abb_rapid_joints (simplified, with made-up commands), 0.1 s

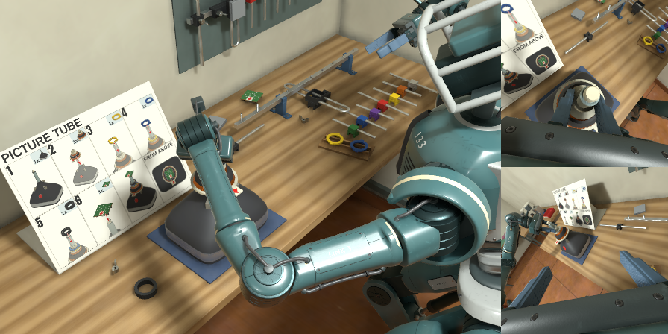R joints 31 68 32 140 -69 88 45, 307 -236 1111, 63 60 -50, 45 -80 -39, 110. L joints 81 49 -60 92 -77 79 -28, 536 170 982, 22 -59 -78, -94 -35 0, 33. Torso joints 274. Base. Camera -1 1006 1759, 36 -69 -63, -89 -46 -1
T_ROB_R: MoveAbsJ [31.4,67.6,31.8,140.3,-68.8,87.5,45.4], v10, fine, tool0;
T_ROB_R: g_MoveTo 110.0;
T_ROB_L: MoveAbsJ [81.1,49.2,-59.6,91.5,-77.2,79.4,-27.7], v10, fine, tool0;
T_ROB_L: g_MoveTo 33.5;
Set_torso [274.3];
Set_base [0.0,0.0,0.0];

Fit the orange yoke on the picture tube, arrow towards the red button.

T_ROB_L: MoveAbsJ [79.3,49.9,-59.9,92.4,-77.8,77.9,-28.4], v100, fine, tool0;
T_ROB_L: g_MoveTo 0.0;
Set_base [-0.1,-0.2,0.0];
